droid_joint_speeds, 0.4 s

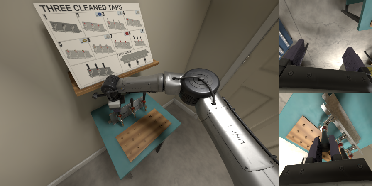R joints 105 12 -109 79 -75 76 165, 587 -10 990, 6 2 -100, 98 -21 6, 21. L joints -6 122 27 121 127 -89 40, 356 353 1175, 0 0 -100, 0 -100 0, 94. Torso joints 351. Base. Head -19 44. Camera 237 -26 1425, 68 -23 -69, -32 -95 0

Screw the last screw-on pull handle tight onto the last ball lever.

[0.00, 0.00, 0.00, 0.00, 0.00, 0.01, 0.02, 0.62, 0.00, 0.00, 0.00, 0.00, 0.00, 0.00, 0.00, 0.00, 0.000, 0.000, 0.000, 0.000, 0.00, 0.00]
